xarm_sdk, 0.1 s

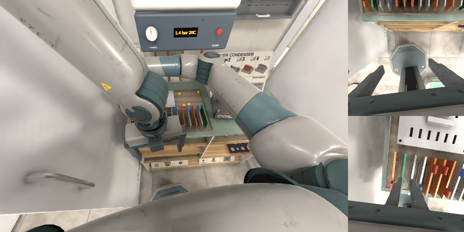R 574 89 127, -1 -1 -100, -14 -99 1, 24. L 280 -1 233, 0 0 -100, 0 -100 0, 128. Camera 128 -16 632, 59 -14 -80, -22 -97 0
right.set_servo_cartesian([573.8, 88.9, 127.4, 179.2, 0.4, -7.8])
right.set_gripper_position(156)
left.set_servo_cartesian([280.4, -0.8, 232.7, -179.9, 0.1, 0.0])
left.set_gripper_position(850)

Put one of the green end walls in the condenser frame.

right.set_servo_cartesian([578.7, 101.7, 112.4, 179.8, -0.1, -7.8])
left.set_servo_cartesian([280.4, -1.1, 232.7, -179.9, 0.1, 0.1])
